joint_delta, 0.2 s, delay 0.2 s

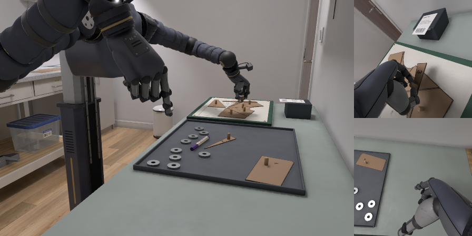R joints 10 68 19 100 84 -101 35, 426 -456 255, -26 48 -84, 88 -23 -41, 72, tips 15 -12 123, 15 106 124, 6 44 75, -10 40 66, -21 39 60. L joints 54 67 -71 111 37 -93 109, 489 412 86, 0 0 -100, -44 -90 0, 2, tips 17 -33 106, 18 -57 108, 6 -44 71, -10 -40 63, -22 -40 58. Torso joints 713. Base. Camera 687 -977 363, -34 90 -26, 94 35 0

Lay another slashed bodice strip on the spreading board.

Rt500500500i500500500m500500500r500500500l500500500 L484528534430544470569498t500499500i500502499m500500501r500500500l500500500 B500500500
